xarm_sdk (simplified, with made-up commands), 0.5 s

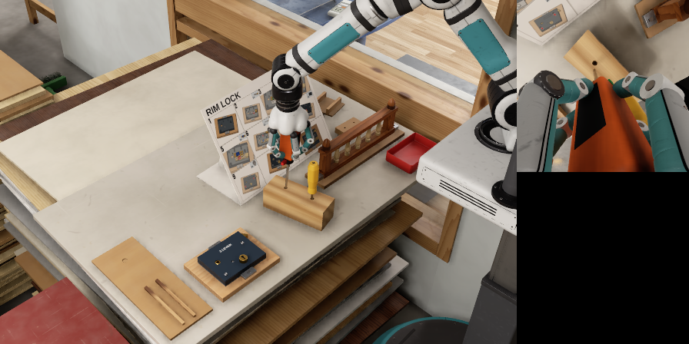R 496 299 217, 1 -10 -99, -100 -7 0, 36, tips 0 -29 147, 27 -7 146, 7 22 143, -11 23 145, -25 -6 145. Base. Camera -427 1340 1303, 54 -54 -64, -71 -71 0
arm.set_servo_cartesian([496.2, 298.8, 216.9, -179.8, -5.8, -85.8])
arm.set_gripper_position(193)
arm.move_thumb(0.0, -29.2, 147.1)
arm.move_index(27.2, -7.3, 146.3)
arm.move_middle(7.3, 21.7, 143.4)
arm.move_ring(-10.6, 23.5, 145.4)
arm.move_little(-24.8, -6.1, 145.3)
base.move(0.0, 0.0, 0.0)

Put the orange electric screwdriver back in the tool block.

arm.set_servo_cartesian([502.1, 299.2, 195.6, -179.6, -8.6, -85.8])
arm.set_gripper_position(114)
arm.move_thumb(1.0, -1.7, 132.1)
arm.move_index(-6.8, -0.3, 125.3)
arm.move_middle(-0.7, -4.3, 127.4)
arm.move_ring(4.2, -3.6, 125.5)
arm.move_little(5.2, 2.7, 125.3)
base.move(0.0, -0.3, 0.0)
